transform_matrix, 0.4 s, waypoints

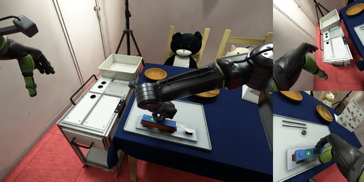R 444 -154 75, 1 1 -100, 50 -87 0, 19, tips 15 30 124, 23 63 125, 6 63 125, -10 43 56, -22 42 51. L 461 243 295, 0 0 -100, -100 0 0, 96, tips 15 12 123, 21 -106 124, 4 -106 125, -13 -107 122, -28 -104 102. Base. Camera 106 -9 517, 77 -9 -63, -12 -99 0
right matrix: 0.867 0.498 0.012 0.444 0.498 -0.867 0.008 -0.154 0.015 -0.001 -1.000 0.075; gripper: 0.019; thumb: 0.015 0.030 0.124; index: 0.023 0.063 0.125; middle: 0.006 0.063 0.125; ring: -0.010 0.043 0.056; little: -0.022 0.042 0.051
left matrix: 0.000 -1.000 -0.001 0.461 -1.000 0.000 0.000 0.243 0.000 0.001 -1.000 0.295; gripper: 0.096; thumb: 0.015 0.012 0.123; index: 0.021 -0.106 0.124; middle: 0.004 -0.106 0.125; ring: -0.013 -0.107 0.122; little: -0.028 -0.104 0.102
base: 0.000 0.000 0.000

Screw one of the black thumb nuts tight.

right matrix: 0.972 0.236 0.002 0.442 0.236 -0.972 -0.001 -0.154 0.001 0.001 -1.000 0.074; gripper: 0.004; thumb: 0.018 0.040 0.121; index: 0.022 0.057 0.123; middle: 0.006 0.060 0.124; little: -0.021 0.042 0.052
left matrix: 0.000 -1.000 -0.002 0.461 -1.000 0.000 0.001 0.243 -0.001 0.002 -1.000 0.295
